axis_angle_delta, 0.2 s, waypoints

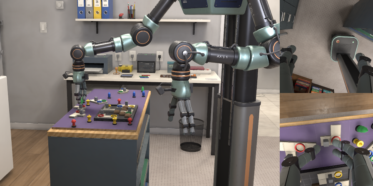R 532 -392 68, -4 -8 -100, -42 -90 9, 26, tips 0 -22 146, 12 21 147, -12 21 147. L 302 300 128, 0 0 -100, 0 -100 0, 126, tips 0 75 145, 12 -74 147, -12 -74 147. Base. Camera 748 1300 464, -29 -93 -21, -96 30 1

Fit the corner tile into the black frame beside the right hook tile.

right position: -0.1 0.1 0.0; rotation: -0.24 -0.03 0.97 0.7; gripper: 2.6; middle: 0.0 0.1 0.0
left position: -0.1 0.0 0.0
base: 0.0 0.0 0.0
